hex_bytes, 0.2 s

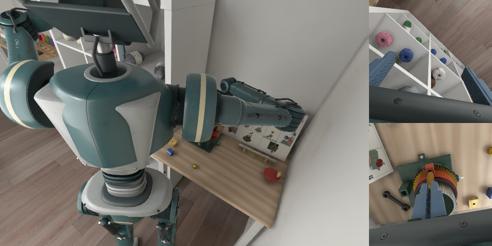R 224 597 729, 0 100 0, -55 0 -83, 4. L -336 344 873, 0 100 0, -100 0 6, 110. Base. Camera 801, 4 65 76, 100 -6 0

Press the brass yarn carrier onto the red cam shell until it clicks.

8047F6838800800800FFF800800800800800800000800800800
